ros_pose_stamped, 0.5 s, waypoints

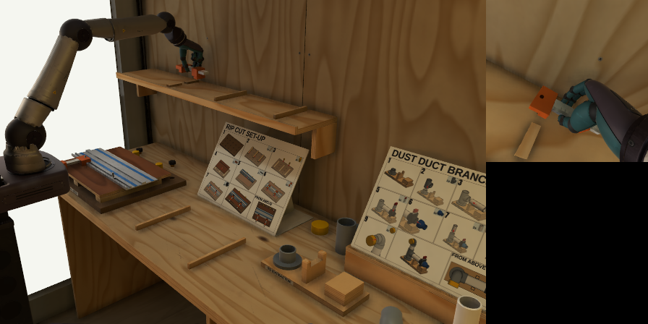R 763 94 442, 13 15 -98, 99 -4 12, 21, tips 15 28 124, 24 63 125, 6 64 125, -10 42 56, -22 42 51. Base. Camera -380 -1495 811, 62 69 -37, 74 -67 -1
pose: {position: {x: 0.7634, y: 0.0936, z: 0.4419}, orientation: {x: -0.715, y: -0.692, z: -0.099, w: 0.010}}
gripper: {position: 0.0209}
thumb: {thumb_x: 0.0152, thumb_y: 0.0277, thumb_z: 0.1243}
index: {index_x: 0.0237, index_y: 0.0634, index_z: 0.1255}
middle: {middle_x: 0.0062, middle_y: 0.0637, middle_z: 0.1251}
ring: {ring_x: -0.0104, ring_y: 0.0422, ring_z: 0.0562}
little: {little_x: -0.0218, little_y: 0.0420, little_z: 0.0510}
base: {forward: 0.0000, left: 0.0000, turn_left: 0.000}

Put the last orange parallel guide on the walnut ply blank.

pose: {position: {x: 0.5735, y: 0.1005, z: 0.4402}, orientation: {x: -0.889, y: -0.448, z: -0.087, w: -0.023}}
gripper: {position: 0.0061}
thumb: {thumb_x: 0.0173, thumb_y: 0.0475, thumb_z: 0.1185}
index: {index_x: 0.0227, index_y: 0.0536, index_z: 0.1224}
middle: {middle_x: 0.0054, middle_y: 0.0549, middle_z: 0.1220}
ring: {ring_x: -0.0100, ring_y: 0.0417, ring_z: 0.0569}
little: {little_x: -0.0214, little_y: 0.0420, little_z: 0.0508}
